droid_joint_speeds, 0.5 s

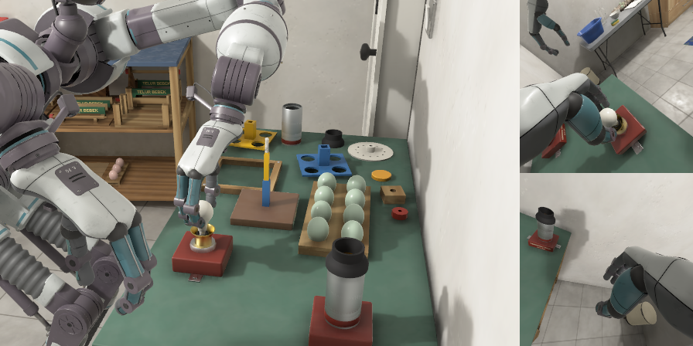R joints 117 106 -63 115 -98 74 -150, 534 -659 233, 0 0 -100, 94 -34 0, 56, tips 21 20 153, 30 96 155, 6 96 155. L joints 142 10 -102 103 116 -43 -19, 544 -279 122, 0 1 -100, 23 97 1, 51, tips 22 -22 153, 30 -93 155, 6 -94 155. Torso joints 291. Camera 812 -1172 660, -15 88 -45, 98 18 1

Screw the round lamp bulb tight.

[0.00, 0.00, 0.00, 0.00, -0.01, 0.00, 0.01, 0.53, 0.000, 0.000, 0.000, 0.000, 0.000, 0.000, 0.000, 0.000, 0.000, 0.54, -0.15, -0.46, 0.26, -0.73, 0.49, 1.75, 0.57, 0.000, 0.000, 0.000, 0.000, 0.000, 0.000, 0.000, 0.000, 0.000, 0.003]
